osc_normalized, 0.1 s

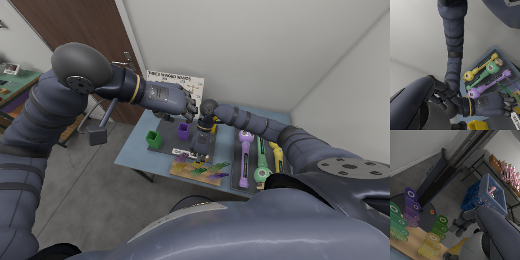R 335 -112 248, 5 7 -100, -88 48 -1, 35, tips 15 21 125, 23 72 125, 6 71 125, -10 40 66, -22 39 60. L 351 -40 513, 25 -21 -95, 32 94 -13, 33, tips 15 -23 125, 21 -71 125, 4 -71 125, -12 -71 122, -28 -74 109. Base. Head -16 57. Camera 118 -19 811, 52 -15 -84, -28 -96 0

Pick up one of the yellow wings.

[-0.016, -0.005, -0.003, 0.004, 0.027, -0.006, 0.26, 0.000, 0.000, 0.000, 0.000, 0.000, 0.000, 0.000, 0.000, 0.000, 0.000, 0.000, 0.000, 0.000, 0.000, 0.000, 0.000, 0.000, 0.000, 0.000, 0.000, 0.000, 0.32, 0.000, 0.000, 0.000, 0.000, 0.000, 0.000, 0.000, 0.000, 0.000, 0.000, 0.000, 0.000, 0.000, 0.000, 0.000, 0.000, 0.000, 0.000, 0.000, 0.000]
